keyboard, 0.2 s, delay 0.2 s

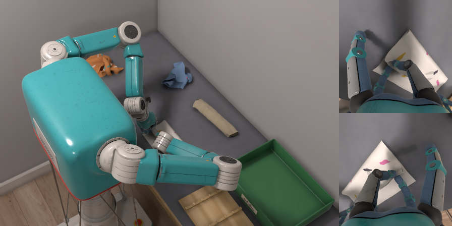R 69 1456 984, 31 92 23, -77 39 -51, 0, tips 0 -7 121, 78 0 120, 0 6 119, -79 0 121. L -44 1459 1163, 33 92 20, 77 -39 51, 0, tips 0 -2 120, 79 0 121, 0 -16 121, -78 0 121. Base. Camera 1484, 1 76 65, 100 -2 0

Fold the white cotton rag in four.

R> a1 r1 s1 z35 thumb 0 -1 0 index 3 0 -2 middle 0 1 1 ring -3 0 -3 L> a2 r2 s2 z35 thumb 0 5 0 index 3 0 -3 ring -4 0 -3
